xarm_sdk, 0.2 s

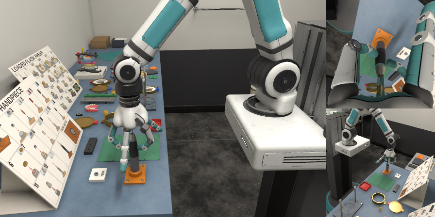R 481 68 108, 0 0 -100, 90 -44 0, 30, tips 0 -23 133, 109 -36 133, 14 18 132, -13 19 132, -111 -36 130. Base. Camera 392 720 558, -1 -90 -44, -100 1 -1
arm.set_servo_cartesian([481.0, 67.5, 108.2, 179.9, 0.2, 63.6])
arm.set_gripper_position(160)
arm.move_thumb(0.0, -23.0, 132.9)
arm.move_index(109.1, -35.6, 132.6)
arm.move_middle(13.8, 18.1, 132.5)
arm.move_ring(-13.2, 18.6, 132.4)
arm.move_little(-111.5, -36.4, 130.4)
base.move(0.0, 0.0, 0.0)

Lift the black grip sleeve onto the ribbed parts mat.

arm.set_servo_cartesian([481.2, 66.8, 108.9, 179.9, 0.3, 37.1])
arm.set_gripper_position(159)
arm.move_thumb(0.0, -23.4, 132.0)
arm.move_index(112.0, -36.4, 129.5)
arm.move_middle(13.5, 18.8, 132.4)
arm.move_ring(-13.1, 18.5, 132.5)
arm.move_little(-113.7, -37.1, 128.1)
base.move(0.0, 0.1, 0.0)
